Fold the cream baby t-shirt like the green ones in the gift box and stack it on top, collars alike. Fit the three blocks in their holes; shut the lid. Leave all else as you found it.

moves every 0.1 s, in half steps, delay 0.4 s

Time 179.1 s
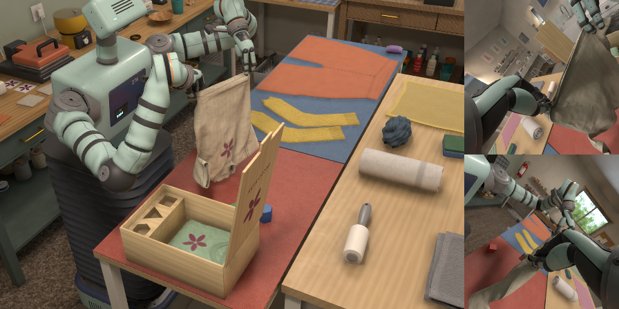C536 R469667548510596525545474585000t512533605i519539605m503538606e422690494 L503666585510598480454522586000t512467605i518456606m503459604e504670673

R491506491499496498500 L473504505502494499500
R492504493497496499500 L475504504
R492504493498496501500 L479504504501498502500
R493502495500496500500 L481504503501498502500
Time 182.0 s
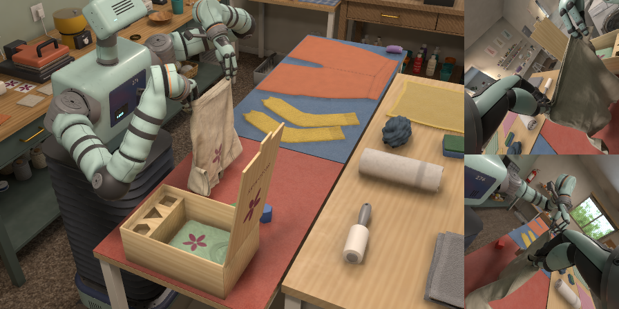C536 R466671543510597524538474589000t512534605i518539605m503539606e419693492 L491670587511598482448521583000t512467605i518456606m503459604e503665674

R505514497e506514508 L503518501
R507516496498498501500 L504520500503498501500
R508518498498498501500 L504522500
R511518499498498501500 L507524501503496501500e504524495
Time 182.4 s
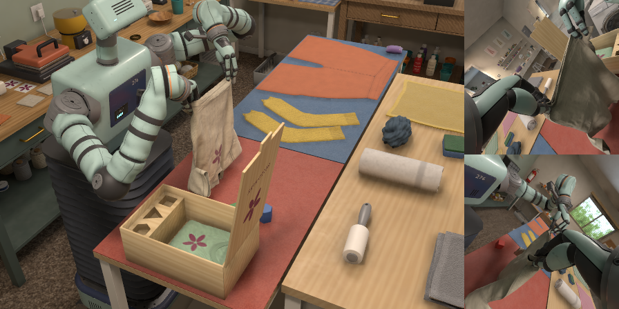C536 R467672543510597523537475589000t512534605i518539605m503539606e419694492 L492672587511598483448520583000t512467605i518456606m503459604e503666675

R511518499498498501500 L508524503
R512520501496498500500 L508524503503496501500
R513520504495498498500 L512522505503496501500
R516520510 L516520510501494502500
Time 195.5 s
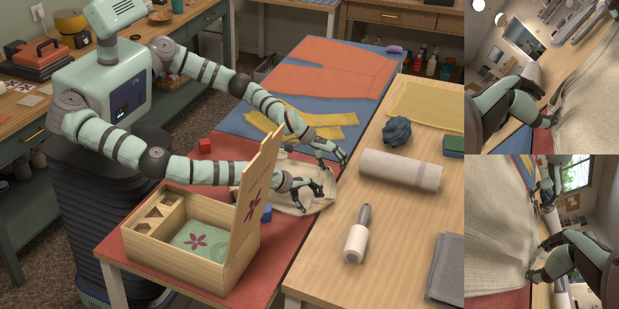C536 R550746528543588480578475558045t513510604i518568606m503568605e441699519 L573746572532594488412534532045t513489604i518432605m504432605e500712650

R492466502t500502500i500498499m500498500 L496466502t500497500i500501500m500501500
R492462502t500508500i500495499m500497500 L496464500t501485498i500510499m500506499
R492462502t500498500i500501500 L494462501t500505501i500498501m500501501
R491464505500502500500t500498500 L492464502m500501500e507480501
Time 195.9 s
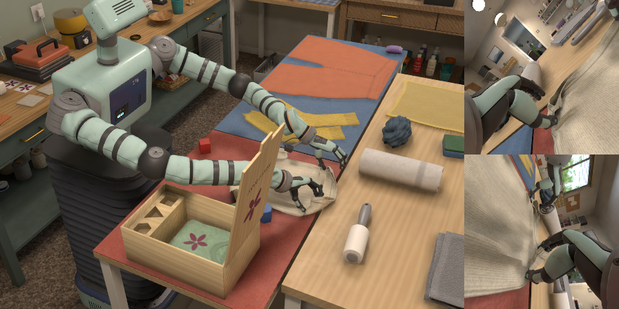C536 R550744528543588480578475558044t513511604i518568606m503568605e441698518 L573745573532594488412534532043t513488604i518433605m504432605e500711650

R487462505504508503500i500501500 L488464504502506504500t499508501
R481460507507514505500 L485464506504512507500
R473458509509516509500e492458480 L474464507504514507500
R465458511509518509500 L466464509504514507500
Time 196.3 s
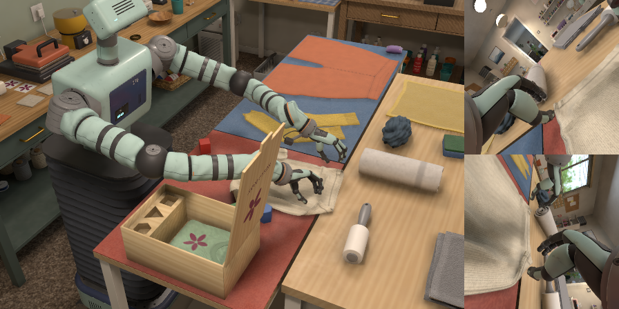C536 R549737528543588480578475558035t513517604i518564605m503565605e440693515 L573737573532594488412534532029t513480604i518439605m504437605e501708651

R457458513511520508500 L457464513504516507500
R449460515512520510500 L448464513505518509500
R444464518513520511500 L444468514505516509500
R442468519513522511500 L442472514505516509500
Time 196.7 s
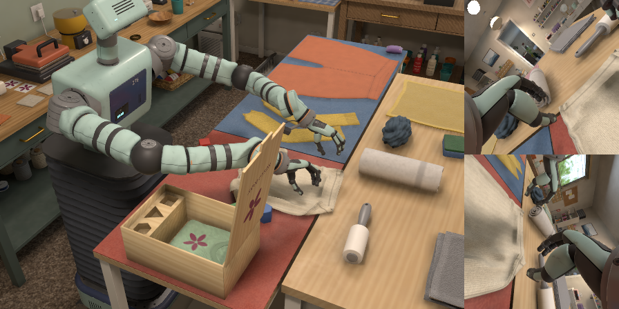C536 R545729529537591480584476548038t513514604i518564605m503565605e438684509 L569730574527595488414530541037t513486605i518436606m504436605e503705656

R442476519513522511500 L442478514506518511500
R445484520512520510500 L442486514506518511500
R448492521509518509500 L444492514505516506500
R450498521508516507500 L447496512505514504500
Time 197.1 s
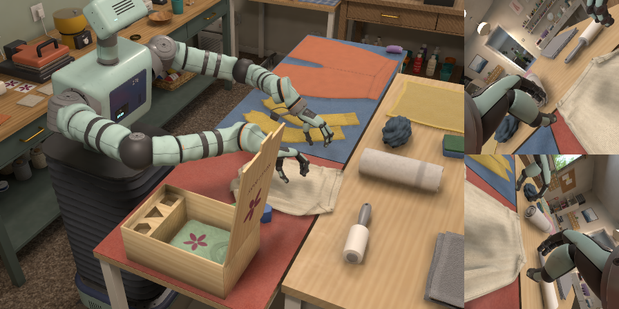C536 R534721533528594483592479533038t513514604i518564605m503565605e432676502 L558724577520597488418524552037t513486605i518436606m504436605e504702664

R450502521508514507500e489486492 L449500511503512505500
R450504521508512507500 L449504511503512505500
R451506519507512505500 L449506511505512504500
R452512521507514505500 L449508511505510504500
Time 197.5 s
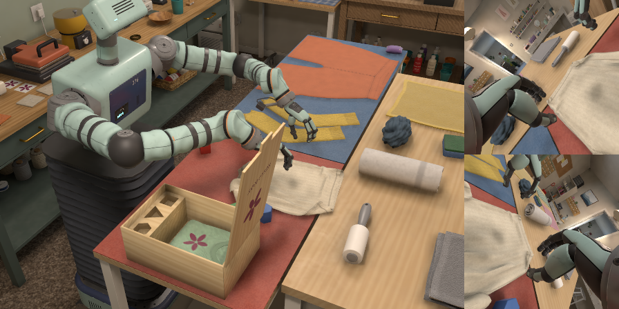C536 R522719537520597486597483517038t513514604i518565605m503565605e428673499 L545722580514599490424517563037t513486605i518436606m504436605e503701670

R454514520507512505500 L450510508502510504500
R456516519507512505500 L454512506502510504500
R457518518507512505500 L456514507504510503500
R460520519506510503500 L457516509504510503500
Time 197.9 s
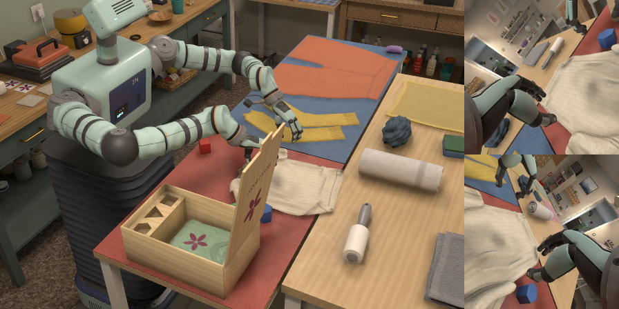C536 R512721542515598490599486506038t513514604i518565605m503565605e425671496 L535723582510599492429513570037t513486605i518436606m504436605e502701674

R462520518506510503500 L459516508502508504500
R465520516505508504500 L463518506502508504500
R467522515504508503500 L467518506504508503500
R469522514504508503500 L469516505503506501500
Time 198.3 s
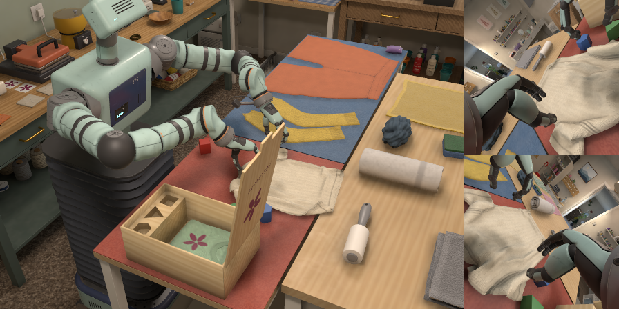C536 R503725546511599495599489496038t513514604i518565605m503565605e424672495 L525727584508599493435510575037t513486605i518436606m504436605e501703678

R472520512504506503500 L471516504501506502500
R479518511504504503500 L475514504501506502500
R488510506 L486508503
hold
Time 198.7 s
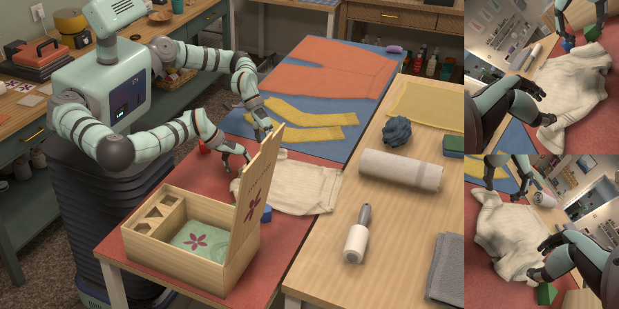C536 R495730550509600497599491489038t513514604i518565605m503565605e423674494 L517731585506600494439508579037t513486605i518436606m504436605e500705680

R497498499500502500500
L497496499
R496496502500500500500
hold
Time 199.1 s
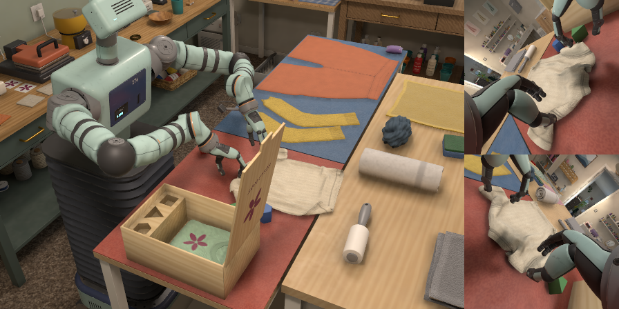C536 R492734551507600499599493487038t513514604i518565605m503565605e423676494 L513734586505600495441507581037t513486605i518436606m504436605e499706681

R498504501 L498504501
R499510498 L498510501
R499516498 L499516498
R499520498 L499520498
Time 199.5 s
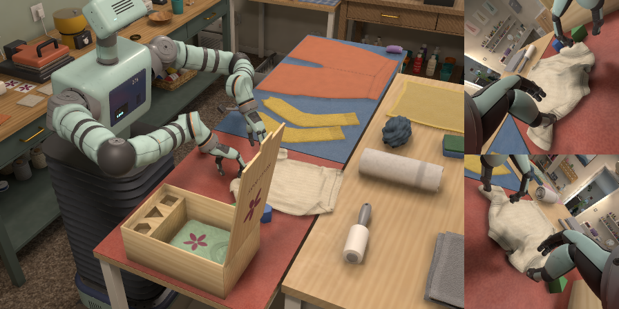C536 R492734551507600499599493486038t513514604i518565605m503565605e424676495 L513734586505600495441507581037t513486605i518436606m504436605e499706680

R499524498 L497522499
R499526498 L497524499
R499526498 L497526499
R499526498e504514503 L497526499
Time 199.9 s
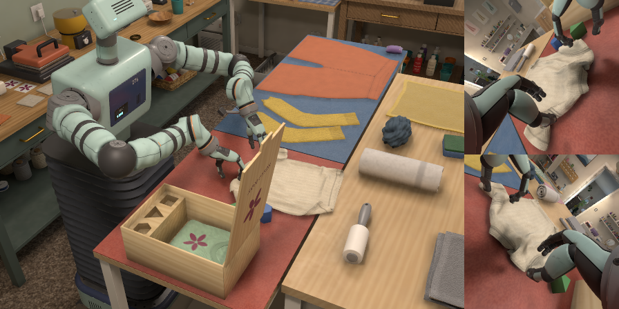C536 R492738551507600499599493486038t513514604i518565605m503565605e424679495 L513738586504600495441507581037t513486605i518436606m504436605e498708681

R499522498 L499524498
R500520500 L499520498
R500518500 L497516499
R499512498 L498512501
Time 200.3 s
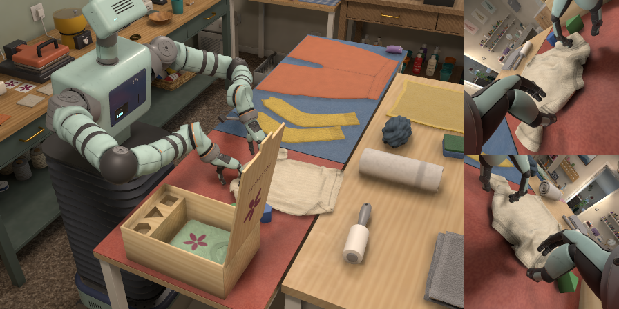C536 R492744551507600499599493486038t513514604i518565605m503565605e424683495 L513744586504600495441507581037t513486605i518436606m504436605e496712681

R497504499 L498506501
hold
hold
R500498500
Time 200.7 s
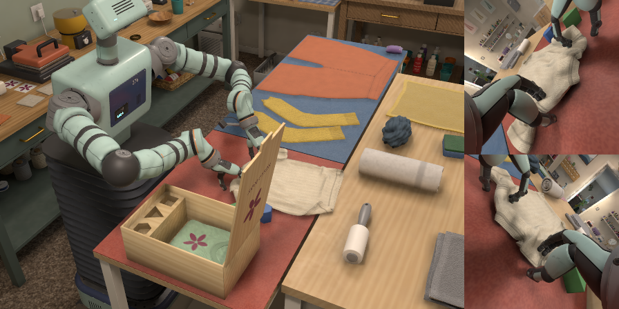C536 R493749550507600499599493486038t513514604i518565605m503565605e424686495 L513749585505600495441507581038t513486605i518436606m504436605e495715681

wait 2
Rt500503500i500498500m500497500 Lt501496500i500504500m500503500
Rt500505500i500496500m500495500 Lt501494500i500506500m500505500
Li500506500
Rt500504500i500496500m500495500 Li500506500m500505500
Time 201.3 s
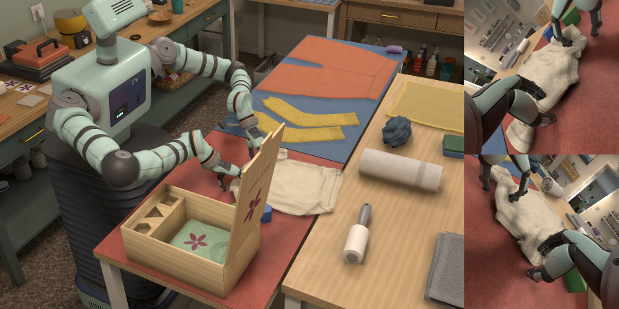C536 R493749550507600499599493486038t513514604i518564605m503565605e424686495 L513749585504600495441507581037t512486604i518436606m504436605e495715681

Rt500503500i500496500m500495500 Lt500494500i500506500m500505500
Rt500503500 Li500506500m500505500
Rt500503500i500496500m500495500 Lt500495500i500507500m500505500
Rt500503500i500496500m500495500 Lt500494500i500507500m500505500
Rt500503500m500495500 Lt500494500i500507500m500505500
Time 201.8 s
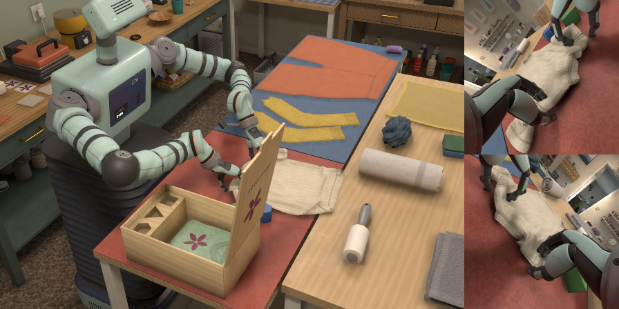C536 R493749550507600499599493486029t513518604i518560605m503559605e424686495 L513749586504600495441507581028t513483605i518443606m504441605e495715681

Rt500503500i500496500m500495500 Lt500493499i500507499m499505500
Rt500504500i500496500m500495500 Lt500493499i500507499m499505500
Rm500495500 Lt500493499i500507499m500505500
Rt500504500i500496500m500495500 Lt500494500m500505500
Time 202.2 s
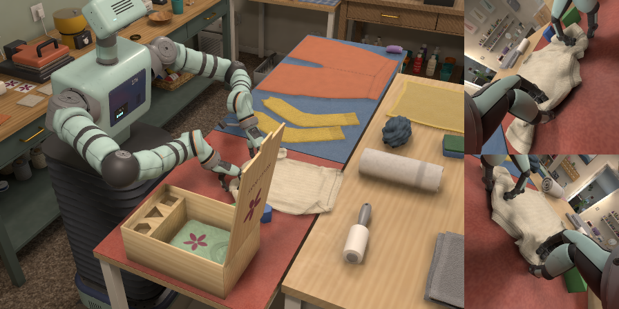C536 R493749550507600499599493486020t513521604i518556605m504554605e424686495 L513749585504600495441507581018t512480605i518450606m504447605e495715681

Rt500504500i500496500m500495500 Lt500495500i500505499m500505500
Rt500504500i500496500m500495500 Lt500495500i500504499m500505500
Rt499504500i500496500m500494500 Lt500493500m500506500
Rt499504500i500496500m500494499 Lm500506500
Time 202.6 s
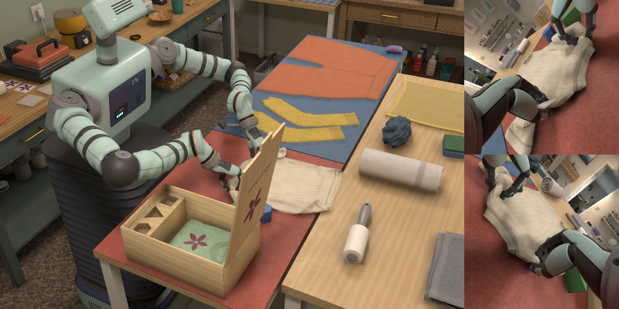C536 R493749550507600499599493486012t513525604i518552605m504548605e424686495 L513749585504600495441507581006t512474604i518457606m503453605e495715681

Rt500504500i500496500m500494499 Lt501489497i499507497m500504498
Rt500505500i500495500 Lt503474489i497516492m501509495
Rt500506500i500495500 Lt505462480i496523487m502514492
Rt500507499i500494499m500498499 Lt506460478i495524485m502515491
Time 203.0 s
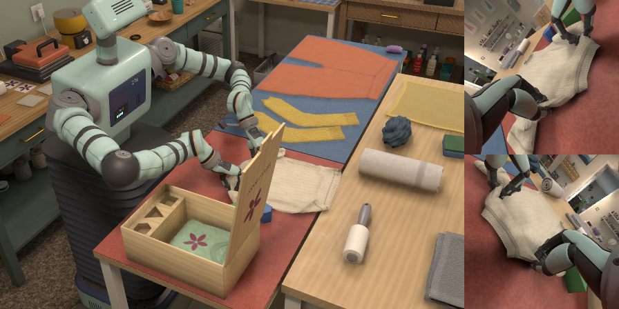C536 R493749550507600499599493486003t513529604i518547605m503543606e424686495 L513749585505600495441507581001t512472606i518459605m503457606e495715681

Rt500504499
Rt501519493i498488495m501492496
Rt503531485i497481490m502488493 Lt505461478
Rt505539478i497475486m502485492 Li495525485
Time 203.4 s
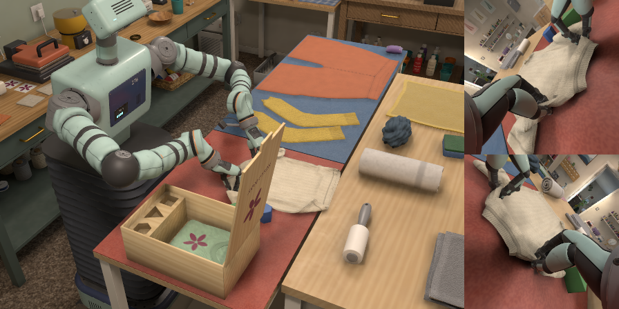C536 R493749550507600499599493486000t513530606i518544606m503541606e424686495 L513749585505600495441507581000t513471606i518460605m503458606e495715681

Rt505538478
hold
Rm502488492
hold
L498500501
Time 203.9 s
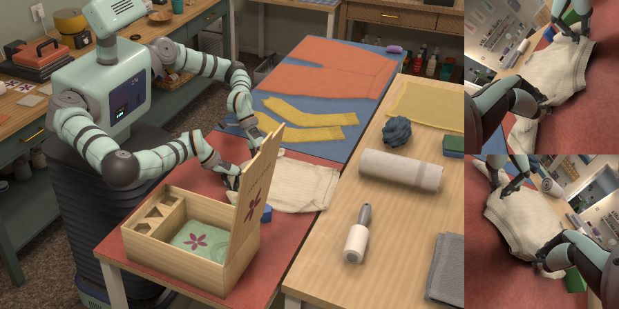C536 R493749550507600499599493486000t513532605i518543606m503538605e424686495 L513749585505600495441507581000t513471605i518459605m503459606e495715681

R496494502 L497496506
R493490504 L494490510
R489486506 L494484514
R489482508 L492482515
R487480509 L491482518
R487484509 L490482519
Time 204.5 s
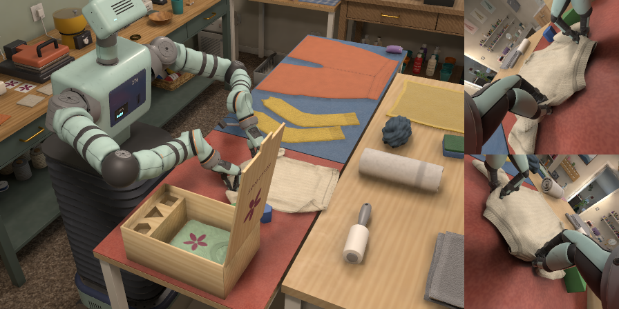C536 R492748551507600499599493486000t514532605i518543606m503537605e424685495 L513748586505600495441507581000t513471605i518459605m503459606e495714682

R485488510 L489486522
R484490513 L487490523
R482492516 L485494524
R481494519 L482494525
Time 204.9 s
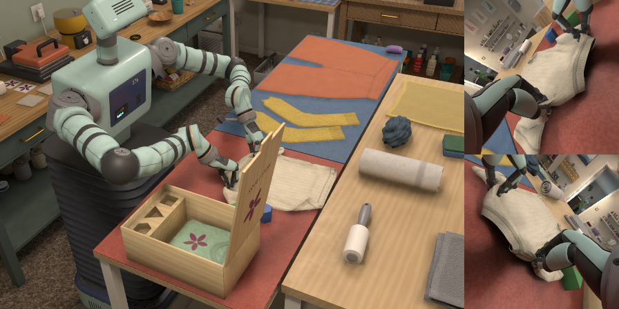C536 R490745552507600499599493486000t514532605i518543606m503537605e424683495 L512745590505600494441507581000t513471605i518459605m503459606e495712685

R480496522 L478494527
R480496522 L478496527
R479496520 L479496525
R478498518 L480496522
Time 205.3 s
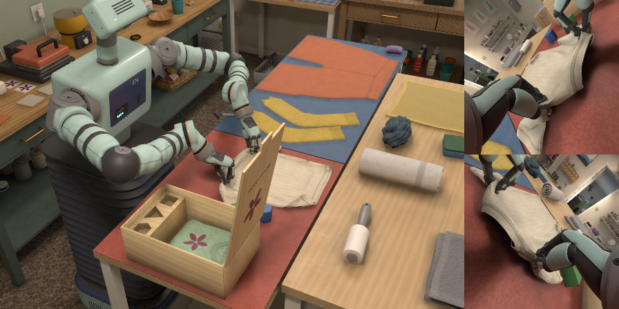C536 R487743556507600499599493486000t514532605i518543606m503537605e425683496 L509744595505600494441507581000t513471605i518459605m503459606e493710691

R478500518501496502500 L479500520503502501500
R479502516499492503500 L480502517504502503500
R480504513499492503500 L481504515504502503500
R481506512502492504500 L482506514
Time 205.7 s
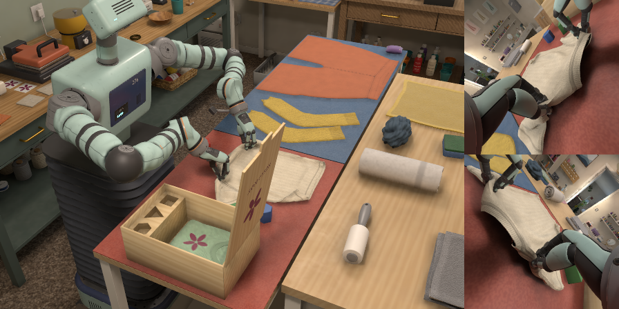C536 R483743561507600499599493486000t514532605i518543606m503537605e427683497 L504743601505600494441507581000t513471605i518459605m503458606e491708696

R483508511502492504500 L484508513503502501500
R485508510499492503500 L487508509503504501500
R489508508 L488508506
R489506506501496502500 L489506506501502502500
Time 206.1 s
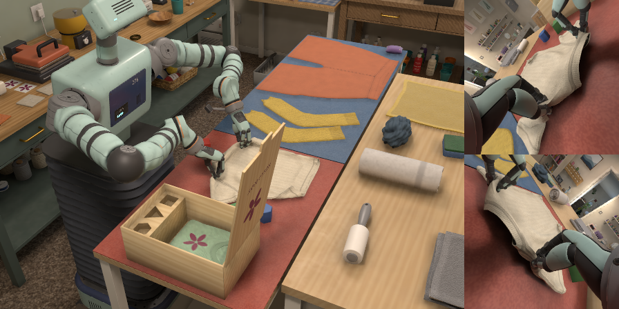C536 R479745564505600500600495492000t514532605i518543606m503537605e427684498 L500745604503600496442505582000t513471605i518459605m503459606e490707699

hold
hold
hold
hold
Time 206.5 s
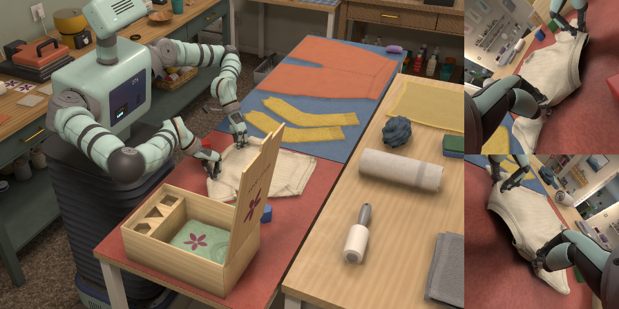C536 R477747566504600500600496496000t514532605i518543606m503537605e428686498 L498747606502600497444504583000t513471605i518459605m503459606e488707701

hold
Rt504535479i497476486m502490493 Lt505463480i496524486m501513492
Rt502521490i498489494m500501498 Lt503477489i498511494m501502496
Rt499496499i500510501m500517501 Lt500501498i500490500m500485500
Rt499481500i500519500m500524502 Lt500515500i500479501m500482500
Rt499477500i502519499m500526500 Lt500518500i499479500m499479499
Ri502516498m501517499 Li499481499m500486499
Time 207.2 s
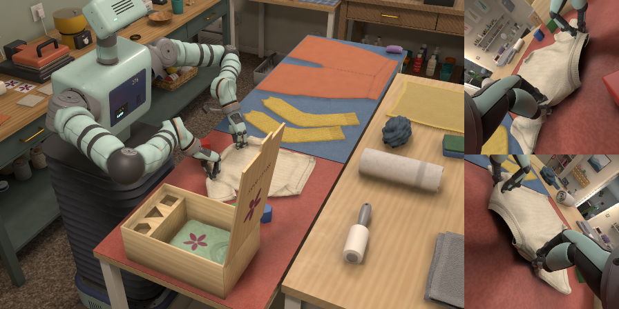C536 R476747566503600500600497496000t513533605i517544606m503537605e427686498 L498747606502600497444503583000t513471605i518459605m504458606e488707701

Rt500492500i501507499m501507499 Lt500507499i500492499m500493499
Rt500499500i500502500 Lt500502500
hold
hold
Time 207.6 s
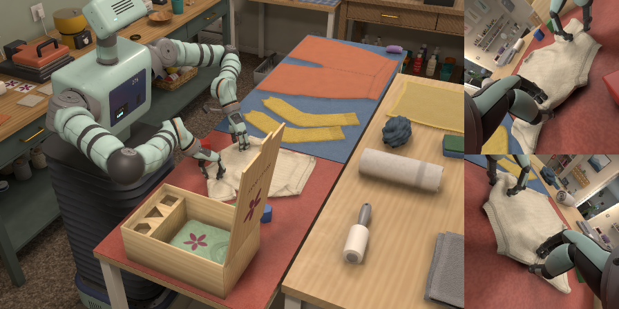C536 R476747566503600500600497496035t513515604i518563605m503563605e427686498 L498747606502600497444503583034t513484605i517438605m503437605e488707701

Li500501500
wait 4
R500498500
Re501496502
R499498498
hold
hold
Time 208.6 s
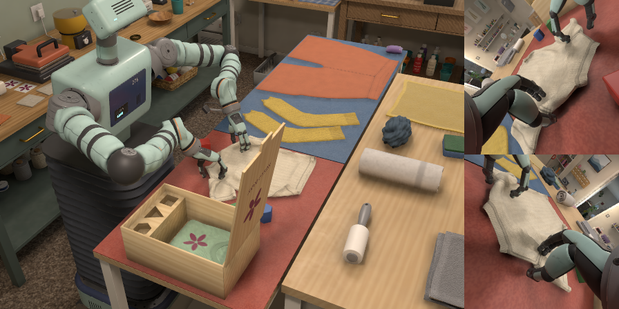C536 R477747566503600500600497496038t513514604i518565605m504565605e427686498 L498747606502600497444503583039t513487605i518436605m504435605e488707701

hold
R496486500 L496486502
R494476501 L495474503
R494468501 L495466503
R493464499499498498500 L496464505
